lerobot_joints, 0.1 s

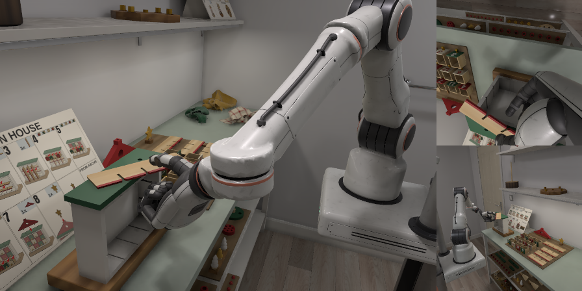R joints -64 34 90 -82 86 -85, 537 387 1091, 87 -49 0, 0 -1 -100, 23, tips 21 36 176, 22 98 178, 9 62 105, -14 57 94, -30 56 84. Torso joints 568. Base. Camera 232 948 1427, 27 -88 -38, -94 -32 7
{"j1.pos": -63.6, "j2.pos": 34.3, "j3.pos": 90.2, "j4.pos": -82.0, "j5.pos": 86.1, "j6.pos": -85.0, "grip.pos": 17, "thumb_x.pos": 21.5, "thumb_y.pos": 35.5, "thumb_z.pos": 176.4, "index_x.pos": 21.5, "index_y.pos": 97.6, "index_z.pos": 178.3, "middle_x.pos": 9.2, "middle_y.pos": 61.7, "middle_z.pos": 105.5, "ring_x.pos": -14.0, "ring_y.pos": 57.1, "ring_z.pos": 94.0, "little_x.pos": -30.1, "little_y.pos": 55.8, "little_z.pos": 84.4, "t1.pos": 568.4, "forward.pos": 0.0, "left.pos": 0.0, "turn_left.pos": 0.0}

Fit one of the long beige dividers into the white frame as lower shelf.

{"j1.pos": -63.2, "j2.pos": 34.3, "j3.pos": 90.2, "j4.pos": -82.0, "j5.pos": 85.7, "j6.pos": -85.0, "grip.pos": 17, "thumb_x.pos": 20.8, "thumb_y.pos": 36.0, "thumb_z.pos": 177.1, "index_x.pos": 21.4, "index_y.pos": 96.6, "index_z.pos": 178.2, "middle_x.pos": 9.2, "middle_y.pos": 61.8, "middle_z.pos": 105.7, "ring_x.pos": -14.1, "ring_y.pos": 57.1, "ring_z.pos": 93.0, "little_x.pos": -29.7, "little_y.pos": 55.9, "little_z.pos": 84.6, "t1.pos": 568.4, "forward.pos": 0.0, "left.pos": 0.0, "turn_left.pos": 0.0}
